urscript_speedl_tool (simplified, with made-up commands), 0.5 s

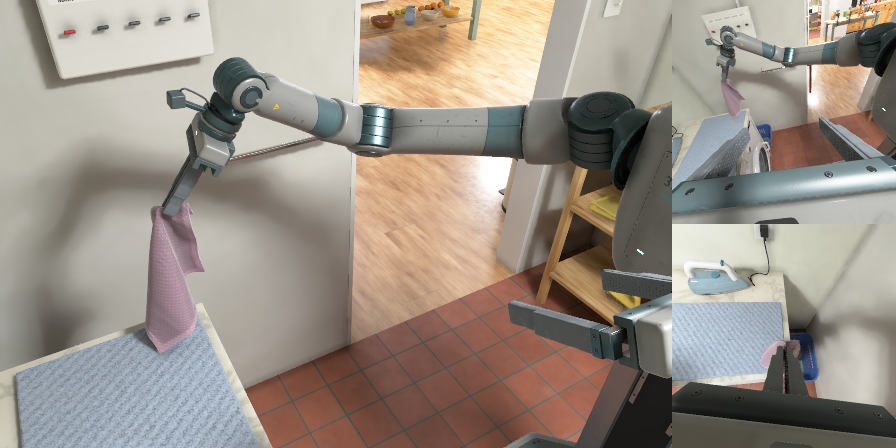R -296 557 809, -55 82 -16, -29 -1 96, 4. L 265 431 449, -37 51 78, 91 3 42, 128. Camera 1763, 0 59 81, 100 0 0

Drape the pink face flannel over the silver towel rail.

right: speedl(in_tool([-0.040, 0.168, -0.168, -0.23, 0.07, 0.29]), a=5)
right: rq_move(255)
left: speedl(in_tool([0.001, 0.001, 0.000, 0.00, 0.00, 0.00]), a=5)
left: rq_move(0)
